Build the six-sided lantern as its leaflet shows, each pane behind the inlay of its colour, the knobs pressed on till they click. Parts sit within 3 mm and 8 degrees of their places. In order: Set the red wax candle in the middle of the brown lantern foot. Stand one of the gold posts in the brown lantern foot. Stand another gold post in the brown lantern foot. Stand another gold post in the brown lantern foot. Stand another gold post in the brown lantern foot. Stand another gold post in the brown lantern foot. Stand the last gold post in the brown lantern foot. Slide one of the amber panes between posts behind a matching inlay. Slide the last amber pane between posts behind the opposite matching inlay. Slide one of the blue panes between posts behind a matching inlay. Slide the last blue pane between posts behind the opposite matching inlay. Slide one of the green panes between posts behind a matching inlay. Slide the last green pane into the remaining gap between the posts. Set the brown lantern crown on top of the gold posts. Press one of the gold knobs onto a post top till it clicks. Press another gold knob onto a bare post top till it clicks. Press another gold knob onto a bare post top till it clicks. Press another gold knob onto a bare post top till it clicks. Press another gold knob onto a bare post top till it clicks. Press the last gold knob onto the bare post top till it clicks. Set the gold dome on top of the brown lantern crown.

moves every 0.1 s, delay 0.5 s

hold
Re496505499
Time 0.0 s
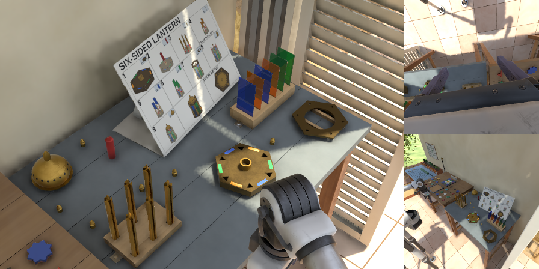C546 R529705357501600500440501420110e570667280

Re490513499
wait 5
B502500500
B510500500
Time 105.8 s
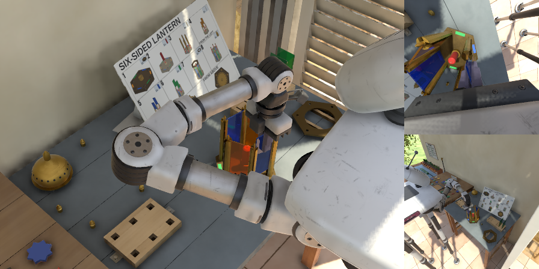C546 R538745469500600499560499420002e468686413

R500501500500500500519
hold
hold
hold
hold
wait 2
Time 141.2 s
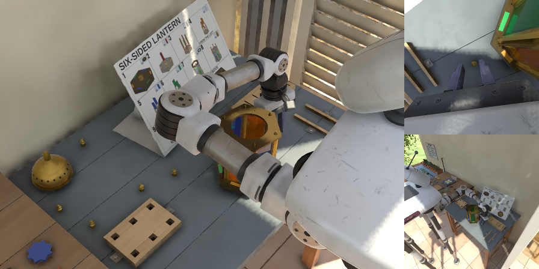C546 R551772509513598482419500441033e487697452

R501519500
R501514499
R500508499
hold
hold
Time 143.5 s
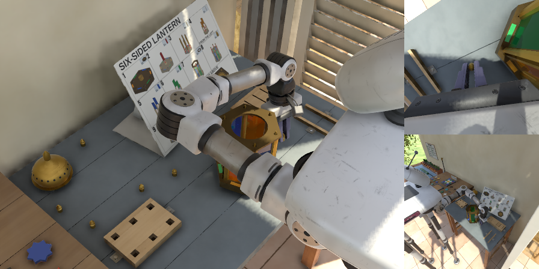C546 R561769503512598483419500441013e489694454

R506464480
R491465487
R473468495
R461471501
R454475507
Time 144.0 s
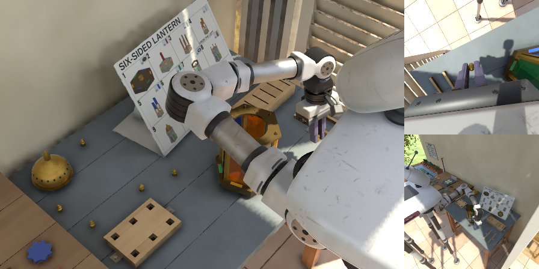C546 R579753489512598483419500441013e493684457

R452480510
R452485512
R454488513
R462492512
R473496509e495498489
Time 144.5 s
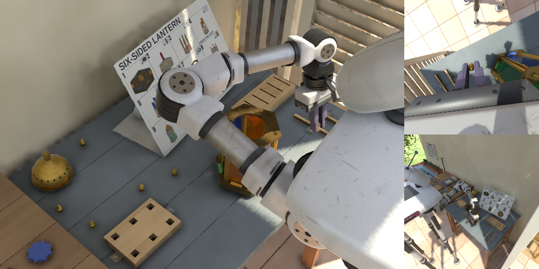C546 R568736485513598483419501441013e484678444

R486498505
hold
R500500500
hold
hold
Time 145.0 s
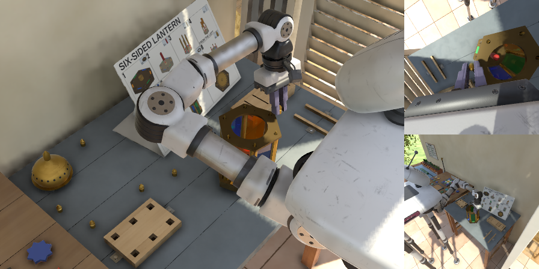C546 R544729491513598483419500441013e478679434

hold
R500502500
R500504500
R500506500
R500508500
R500508500
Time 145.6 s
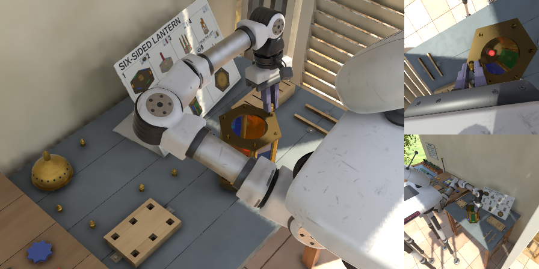C546 R543729491513598483419500441013e478678433

R500508501
R500507500
R500506500
R500504500
R499502500
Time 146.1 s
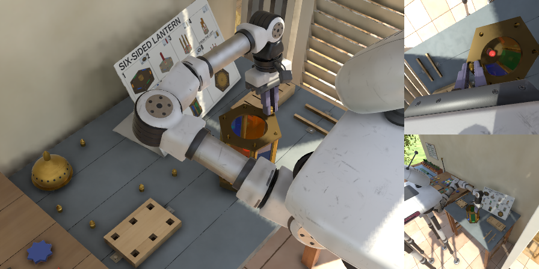C546 R543733491513598483419500441013e477680433

R499499500
R500497500
hold
hold
hold
